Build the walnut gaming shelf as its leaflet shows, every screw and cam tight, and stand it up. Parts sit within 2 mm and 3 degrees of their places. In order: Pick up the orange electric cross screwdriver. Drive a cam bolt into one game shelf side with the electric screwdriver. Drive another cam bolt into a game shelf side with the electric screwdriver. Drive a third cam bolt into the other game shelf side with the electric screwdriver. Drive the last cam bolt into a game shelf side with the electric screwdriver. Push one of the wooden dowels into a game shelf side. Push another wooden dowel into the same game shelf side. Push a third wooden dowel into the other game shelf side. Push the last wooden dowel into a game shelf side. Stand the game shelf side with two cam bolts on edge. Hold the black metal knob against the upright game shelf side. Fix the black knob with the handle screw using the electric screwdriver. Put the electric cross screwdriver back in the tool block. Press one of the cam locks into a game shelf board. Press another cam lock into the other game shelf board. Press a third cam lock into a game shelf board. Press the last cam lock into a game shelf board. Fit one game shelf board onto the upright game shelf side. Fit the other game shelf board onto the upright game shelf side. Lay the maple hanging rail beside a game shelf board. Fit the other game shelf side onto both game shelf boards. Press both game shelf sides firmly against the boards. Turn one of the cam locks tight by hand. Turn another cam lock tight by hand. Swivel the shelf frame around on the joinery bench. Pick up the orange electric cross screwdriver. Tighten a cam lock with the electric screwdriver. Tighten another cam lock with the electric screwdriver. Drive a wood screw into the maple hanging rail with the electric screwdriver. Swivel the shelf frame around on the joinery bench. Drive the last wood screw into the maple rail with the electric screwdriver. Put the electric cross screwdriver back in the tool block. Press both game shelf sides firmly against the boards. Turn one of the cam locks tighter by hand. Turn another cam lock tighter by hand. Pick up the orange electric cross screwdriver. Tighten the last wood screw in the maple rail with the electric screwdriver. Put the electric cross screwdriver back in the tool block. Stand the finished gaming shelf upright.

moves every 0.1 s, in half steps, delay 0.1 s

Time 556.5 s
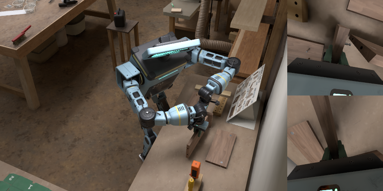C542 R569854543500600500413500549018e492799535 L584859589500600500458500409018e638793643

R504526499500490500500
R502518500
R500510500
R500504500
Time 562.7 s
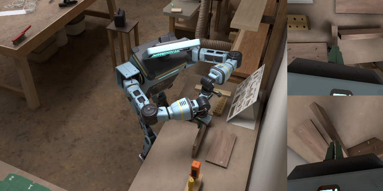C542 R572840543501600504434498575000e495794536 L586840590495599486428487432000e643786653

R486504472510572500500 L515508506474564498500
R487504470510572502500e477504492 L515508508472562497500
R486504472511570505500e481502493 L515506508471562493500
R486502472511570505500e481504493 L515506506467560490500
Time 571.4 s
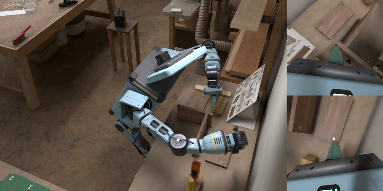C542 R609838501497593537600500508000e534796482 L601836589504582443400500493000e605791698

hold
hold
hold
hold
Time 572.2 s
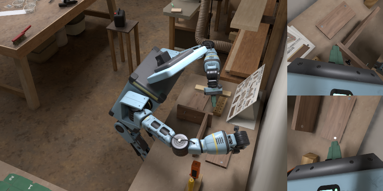C542 R604836500487593536599509513000e534795482 L602837589505583444402494483000e605792697

R407490477488480547500e497466497 L517512490504446532500
R429510478486480532500e492472492 L517516488505440536500
R463540483483484510500e486486488 L517516490505438536500
R503576488479490485500e482502483 L517516490503438536500
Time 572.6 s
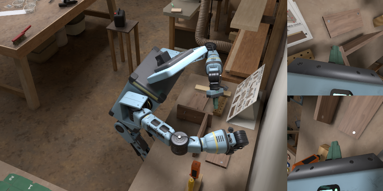C542 R589838496463590525592532522000e533790481 L605840587506586449419474448000e607792693

R534598494476494463500e476516480 L517514488503438536500
R546608497476494455500e478538480 L516516487504438534500
R550594496478494455500 L517512488504438532500
R538570497485498468500 L517516490504436532500
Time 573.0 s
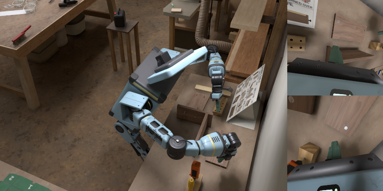C542 R596859494486599507596512524000e529794477 L609843584505589455460461417000e610794687

R525542500491498477500 L517516488504436532500
R513520499 L517516488505436530500e509502471
R504508499499500496500 L515516489505434528500e508498475
L515514489505434528500
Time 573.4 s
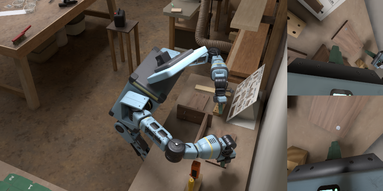C542 R601867494500600500597500525000e527798476 L613847581505592462520462410000e613795680

L517516490505434528500
L517514490504434526500
R500498500 L517514488504434524500
L516514487507434522500
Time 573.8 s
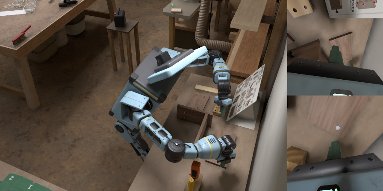C542 R600867494500600501597500525000e527799476 L616850579503594467563472427000e614797676

L515514489505432522500e506498475
L517514490505432522500
L517514490505432520500
L517516490506432518500
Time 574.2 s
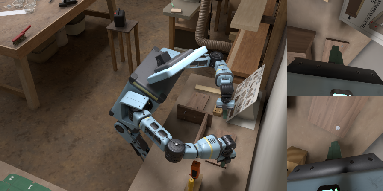C542 R600867494500600501597500525000e527799476 L620853577503597474596490474000e615798668

L517516488506432518500
L517514488506432518500
L517514490508430516500e503502470
L515514489507430514500e503498472
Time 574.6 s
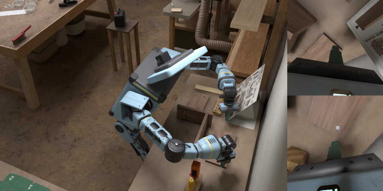C542 R600867494500600500597500525000e527799476 L624857574502598481597503526000e616800662

L516514487507430512500
L517514488507430512500
L517514490505430512500
L517514490506430510500
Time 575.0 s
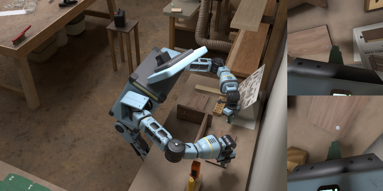C542 R600867494500600501597500525000e527799476 L627860572501599487569509572000e616801655

L517514488508430508500
L517514488509430506500e498502467
L517514490507430506500e498502467
L517514490507430506500e498502468
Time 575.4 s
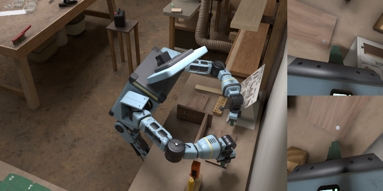C542 R600867494500600501597500525000e527799476 L630863569501600493529506595000e616803650

L515514489509430506500
L515514489509432504500
L513512489507438504500
L510510492505452503500
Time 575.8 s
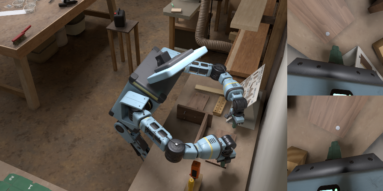C542 R600867494500600501597500525000e527799476 L634866567498600500472499596000e614804641

L507506496504470501500
L502502499502486500500
hold
hold
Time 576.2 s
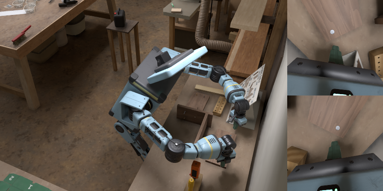C542 R600867494500600501597500525000e527799476 L635867566497600502458497591000e614805639

R503514497 L502514499498502500500
R505528495 L507528498498504500500
R505538495498502501500 L507538498
R505542497 L505540495
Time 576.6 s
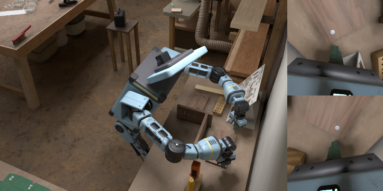C542 R601871493500600500597500525000e527800476 L636871566497600501460498592000e614807639

R504538501500500500500 L501536496e497510489
R503528503 L497526495
R505514505 L496512493
R504504509 L496504493500502500500
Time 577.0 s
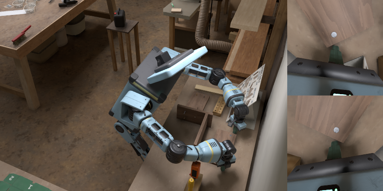C542 R602878493500600500597500525000e529804478 L636878565497600501460498592000e613809637

R502500507
hold
hold
L500500498
R501500502 L499500496
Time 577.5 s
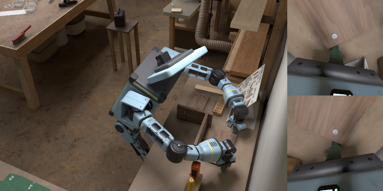C542 R602878495500600500597500525000e530805479 L635878564497600501461498592000e612810636

R502500507 L498500493
R504500509 L496500493
L496500491
R504494509504500501500 L494496490
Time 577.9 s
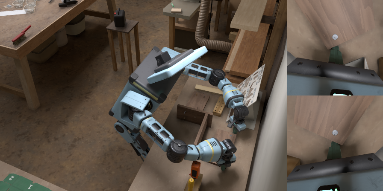C542 R603878495499600499597501524000e530805479 L635878563497600502460497592000e612810635

R502488509505500505500 L494488492
R500476510506498508500 L491476494
R497466514508498510500 L489466495
R494460515511500515500 L486460497
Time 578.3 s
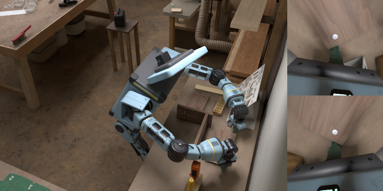C542 R602874495493600502597506524000e531803480 L635874564497600503460497592000e613808636

R492456517512500519500 L482456498
R485452519514498520500 L477452501
R480452522514498520500 L472452503
R476454523513498522500 L468454504
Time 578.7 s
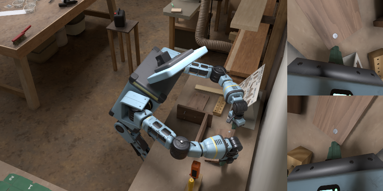C542 R599866497480598508595517525000e534801482 L632866565498600503460497592000e614805638

R474458522512500519500 L466458506
R476462521 L468462506495500495500
R477466519501500496500 L470466505491500487500
R477470519495498480500 L470470505487502478500
